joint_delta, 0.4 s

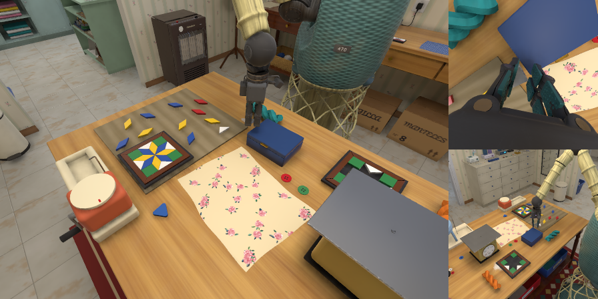R joints 144 27 17 127 -60 -38 -55, 585 -224 108, 0 0 -100, 95 30 0, 26. Torso joints 604. Base. Camera 1185 -66 577, -64 -29 -71, -40 92 -1

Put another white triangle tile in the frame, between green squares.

R449442605482502487455494 B500500500
